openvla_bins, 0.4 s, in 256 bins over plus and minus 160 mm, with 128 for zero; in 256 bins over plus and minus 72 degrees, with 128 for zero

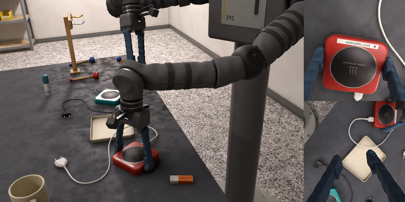R -52 -131 1038, 9 99 9, -47 12 -87, 48. L -55 169 899, 0 92 38, -77 -24 59, 110. Camera 565, -6 -89 -44

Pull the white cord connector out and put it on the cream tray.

122 143 120 125 143 128 98 127 112 120 128 122 125 202
